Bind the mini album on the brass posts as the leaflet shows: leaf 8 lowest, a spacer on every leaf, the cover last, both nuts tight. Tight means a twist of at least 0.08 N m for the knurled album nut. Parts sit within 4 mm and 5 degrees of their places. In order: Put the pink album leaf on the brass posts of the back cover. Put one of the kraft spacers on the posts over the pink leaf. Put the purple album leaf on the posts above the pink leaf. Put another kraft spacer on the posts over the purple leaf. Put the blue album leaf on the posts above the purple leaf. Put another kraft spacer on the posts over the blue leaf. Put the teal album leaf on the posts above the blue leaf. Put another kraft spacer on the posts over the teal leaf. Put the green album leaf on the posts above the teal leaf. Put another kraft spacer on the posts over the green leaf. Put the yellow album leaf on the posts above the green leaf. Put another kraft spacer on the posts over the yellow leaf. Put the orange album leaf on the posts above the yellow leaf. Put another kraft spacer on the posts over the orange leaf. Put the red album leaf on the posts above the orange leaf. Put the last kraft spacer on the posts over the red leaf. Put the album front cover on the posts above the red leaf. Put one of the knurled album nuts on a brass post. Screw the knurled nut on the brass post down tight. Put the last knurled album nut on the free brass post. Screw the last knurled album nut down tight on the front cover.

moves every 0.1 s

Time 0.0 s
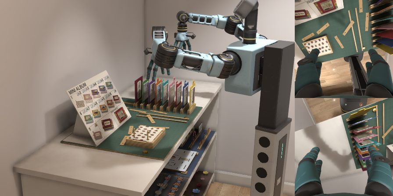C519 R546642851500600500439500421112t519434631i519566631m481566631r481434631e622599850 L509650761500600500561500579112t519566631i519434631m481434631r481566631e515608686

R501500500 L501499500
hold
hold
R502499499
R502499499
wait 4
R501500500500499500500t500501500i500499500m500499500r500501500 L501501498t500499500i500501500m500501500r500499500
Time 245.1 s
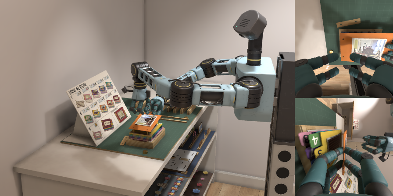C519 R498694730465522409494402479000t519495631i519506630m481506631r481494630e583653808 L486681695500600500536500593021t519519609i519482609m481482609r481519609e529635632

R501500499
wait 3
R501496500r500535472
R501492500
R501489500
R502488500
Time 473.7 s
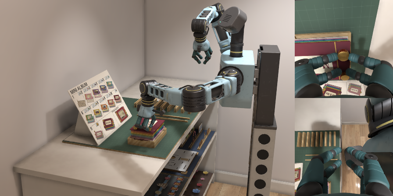C519 R568633776517588545593500464011t519487630i519514631m481514631r481486631e589578821 L491702697492600504454500411016t519515609i519483610m481488606r481512606e541641634

L505499506501539501500
L506499505500539500500
L507499505500539500500
L507499504500539500500
L508499503500539500500i500507496
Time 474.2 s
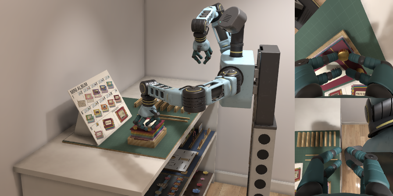C519 R568633776517588545593500464011t519487630i519514631m481514631r481486631e589578821 L493702700495600508413500450016t519515609i519483610m481488606r481511606e541641634

L508500503500539500500
L508500502500539500500e499496500
L508499501501539500500t500496498i500507496m500501500r500499500e500497500
L508499500501539500500
L508499499500539500500
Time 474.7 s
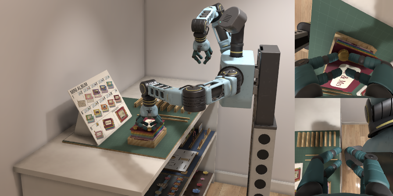C519 R568633776517588545593500464011t519487630i519514631m481514631r481486631e589578821 L496702700501600510400500504016t519516609i519483609m481489606r481511606e541641634

L508500498500538500500
L508500497500538500500
L508499497501538500500
L508499496501538500500t500497498m500499500r500501500
L507499495500537500500i500506497m500499501r500501501
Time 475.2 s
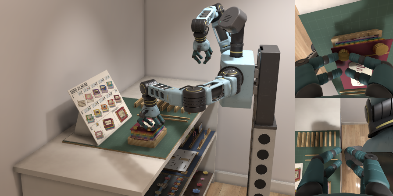C519 R568633776517588545593500464011t519487630i519514631m481514631r481486631e589578821 L499702699506599508418500557016t519516609i519484609m481489606r481511606e542641634

L506499495500537500500i500505497
L506499494500537500500t500496498i500506497
L505499494500538500500i500506496m500501499r500499499e500496499
L504500493500539500500t500495497
L504500493500539500500
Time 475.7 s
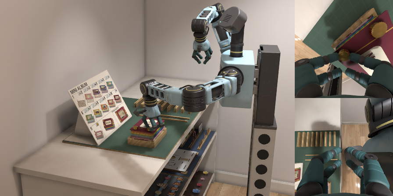C519 R568633776517588545593500464011t519487630i519514631m481514631r481486631e589578821 L501702697509600504460500591016t519516609i519484609m481489606r481511606e541640634

L503500493500538500500
L502499493500538500500i500505497
L501499492501538500500
L501499492501538500500
L500499492500538500500
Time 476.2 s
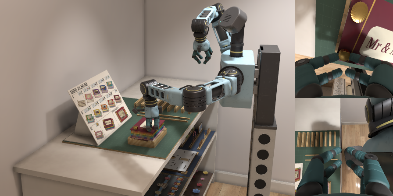C519 R568633776517588545593500464011t519487630i519514631m481514631r481486631e589578821 L502702694510599499514500599016t519516609i519484609m481489606r481510606e542641634

L499499493500538500500
L498499493500538500500
L498499493500537500500
L497499494500537501500
L496499494500537500500
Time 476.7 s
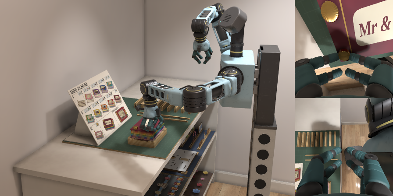C519 R568633776517588545593500464011t519487630i519514631m481514631r481486631e589578821 L500702691508599494564500577016t519516609i519484609m481489606r481510606e542641634

L496499495500538500500e499496500
L495499495500537500500
L495499496500537500500
L495499497500537500500
L494499498500538500500
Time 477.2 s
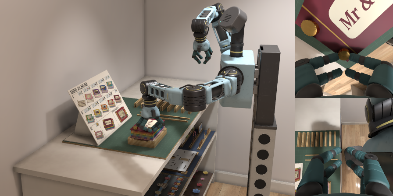C519 R568633776517588545593500464011t519487630i519514631m481514631r481486631e589578821 L498702689503599490595500531016t519516609i519484609m481489606r481510606e542640634

L494499498501538500500
L494499499501537500500
L494499500500537501500
L494500501500537501500
L495500502500537500500
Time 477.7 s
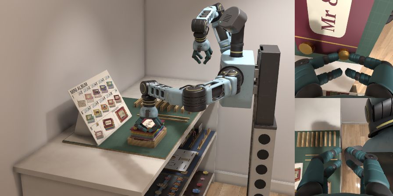C519 R568633776517588545593500464011t519487630i519514631m481514631r481486631e589578821 L495702689498600490597500476016t519516608i519484609m481489606r481510606e542640634

L495499502500536500500
L495499503500535500500
L496499503500532500500m500499500r500501500
L498499503500524500500
hold
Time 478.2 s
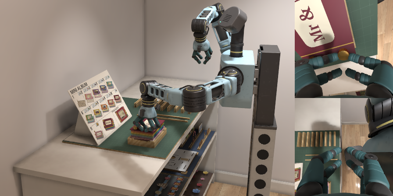C519 R568633776517588545593500464011t519487630i519514631m481514631r481486631e589578821 L492702690494600492577500436016t519515608i519483609m481489606r481511606e542640634

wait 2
Li500507497m500501500r500499500
hold
Lt500498499i500505498
Lt500499500i500501499m500499500r500501500
Lt500502500i500498500m500498500r500502500
Lt500504499i500496499m500495500r500505500
Lt500506500i500495500m500493501r500508501
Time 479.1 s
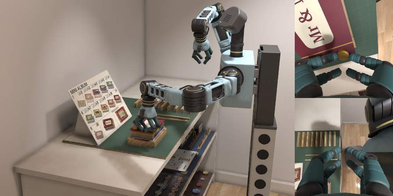C519 R568633776517588545593500464011t519487630i519514631m481514631r481486631e589578821 L493702690494600493576500435022t519518608i519480610m481486606r481513606e542640634

Li500495499m500493502r500508502
Li500498500m500494503
Li500500499m500496502r500504502
L502499500500496500500i500501500e499496500
L503499500500484500500m500498501
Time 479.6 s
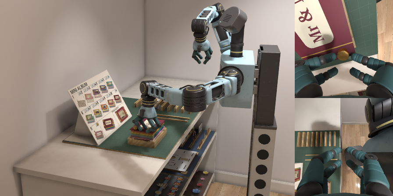C519 R568633776517588545593500464011t519487630i519514631m481514631r481486631e589578821 L493702690494600492577500437028t519522609i519477609m481479608r481521608e542640634

L506499499500467500500r500501501
L509499498500449500500
L512499499500437500500
L513499500500431500500
L513499502499428500500
